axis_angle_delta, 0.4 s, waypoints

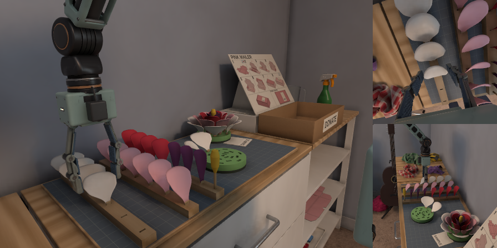R 550 171 880, -1 0 -100, 0 -100 0, 72. Base. Camera 75 369 1108, 69 -68 -25, -71 -70 -3

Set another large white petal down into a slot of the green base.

position: 0.0 0.0 0.2; rotation: 0.43 -0.54 0.72 0.1; gripper: 7.0
base: 0.0 0.0 0.0
